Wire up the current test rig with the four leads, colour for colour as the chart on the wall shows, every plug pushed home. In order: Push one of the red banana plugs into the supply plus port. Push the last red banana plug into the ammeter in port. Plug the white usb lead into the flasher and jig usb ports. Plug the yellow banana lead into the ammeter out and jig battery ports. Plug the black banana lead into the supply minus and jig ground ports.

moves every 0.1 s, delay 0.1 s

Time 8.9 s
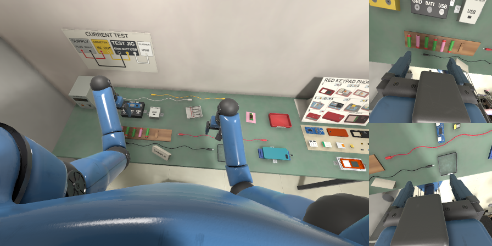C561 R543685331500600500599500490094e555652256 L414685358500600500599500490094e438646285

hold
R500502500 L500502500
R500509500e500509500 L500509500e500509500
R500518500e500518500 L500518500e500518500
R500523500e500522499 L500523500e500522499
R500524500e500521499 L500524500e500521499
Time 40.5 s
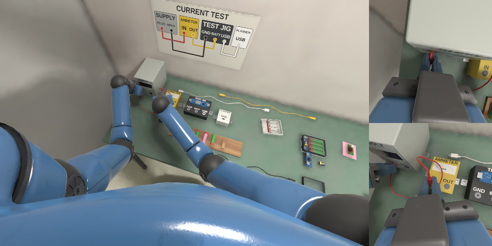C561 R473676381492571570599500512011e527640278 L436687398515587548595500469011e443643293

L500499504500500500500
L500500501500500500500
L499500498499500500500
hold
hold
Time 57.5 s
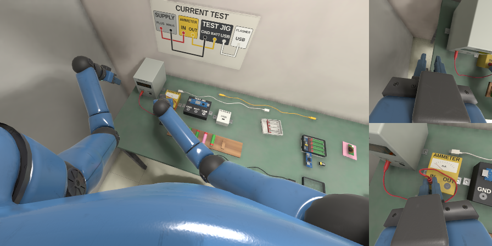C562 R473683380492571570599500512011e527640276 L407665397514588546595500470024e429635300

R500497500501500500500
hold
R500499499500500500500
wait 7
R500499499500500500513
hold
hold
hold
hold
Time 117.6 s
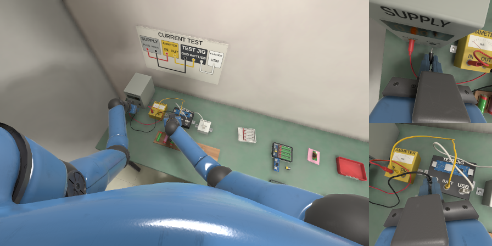C561 R483711370491571570599501512010e534646268 L423717388515587548595500470011e438645287

R500505500 L502499505
R500505499 L502499505
R501507499 L502499506501500500500
R501508499 L503499508
R502510498498500499500 L503498511502500499500
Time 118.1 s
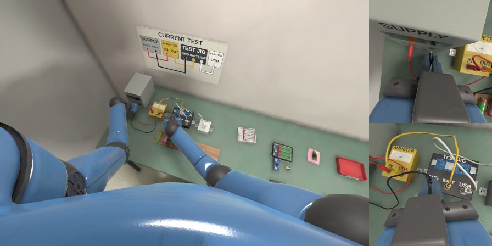C561 R483714370491571570599501512010e534645270 L424718391515587548595500470011e438643290

R503512498497501499500 L504497513503500499500
R504515498496501499500 L504496515504500500500
R504516498 L505496518505500500500
R505516497496501499500 L504496517
R504515497 L503496513
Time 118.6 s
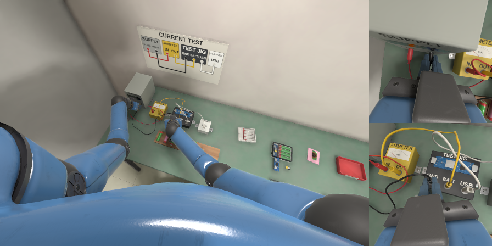C561 R483716372492571570599500511010e533644273 L425718395515586549595501470011e438642294

R503510498497500499500 L502497509502500499500
R501505499498499500500 L501499504500500499500
R500501500499499500500 L500500501499500500500
R500498501500499501500 L500500498499500500500
R500497501 L500500498
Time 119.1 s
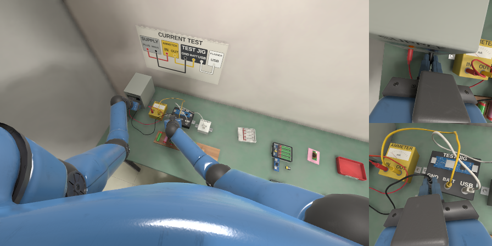C561 R483716370492571570599500512011e534645270 L424717393515587548595500470011e438643291

hold
hold
R500497501501500500513 L500500498499500500514
hold
L500500498
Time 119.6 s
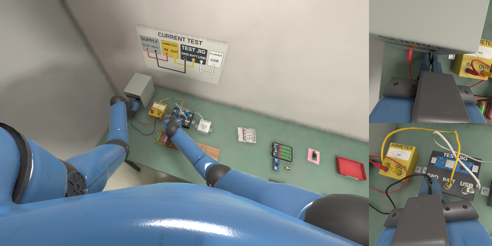C561 R483716369491571570599501512011e534645269 L424717392515587548595500470011e438643291

hold
hold
R501501499 L500500500
R501500499 L500499500
R501498497 L500497498
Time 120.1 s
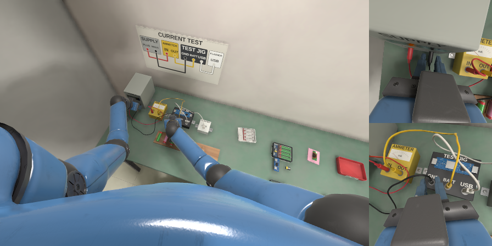C561 R483715370491571570599501512024e534645269 L424717392515587547595500470025e438643291

R501494493 L499492495
R501489489 L498487492
R501483485 L496481490
R502478481 L495474487
R503473479 L496468485
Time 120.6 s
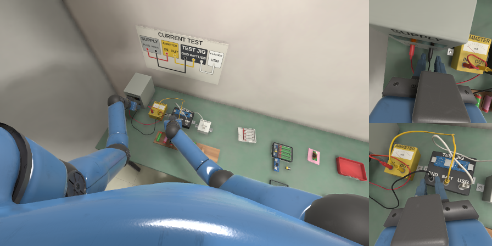C561 R483709364491571570599501512024e538649261 L423710388515587547596500470025e439646284

R503469478 L496464485
R502469480 L496464487
R501472484 L496468489
R501479489 L497476493
R501486493 L499484496
